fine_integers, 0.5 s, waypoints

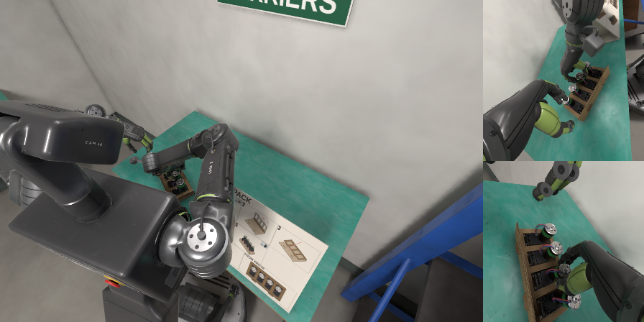R 386 166 880, -3 0 -100, 99 10 -3, 26, tips 14 26 124, 23 66 125, 6 68 125, -10 43 56, -22 42 51. L 398 313 982, 0 0 -100, -34 94 0, 44, tips 15 -17 124, 24 -76 125, 6 -76 125, -10 -41 66, -21 -39 59. Base. Camera -79 -357 1675, 60 25 -76, 33 -94 -5
38567,16583,87987,-20976,-23111,358,2580,1418,2576,12407,2324,6553,12527,573,6758,12502,-984,4312,5616,-2176,4152,5093,39778,31314,98236,-5399,30937,-9,4399,1498,-1705,12425,2381,-7594,12539,595,-7614,12547,-965,-4076,6554,-2141,-3898,5919,0,0,0

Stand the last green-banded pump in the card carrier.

38573,16566,87892,-20967,-23101,370,3942,1518,1899,12415,2346,7377,12524,573,7392,12512,-984,4012,6016,-2176,4052,5393,39788,31303,98237,-5397,30938,3,4418,1562,-1734,12426,2378,-7601,12537,591,-7621,12543,-966,-4075,6567,-2116,-3902,5923,1,-2,-1
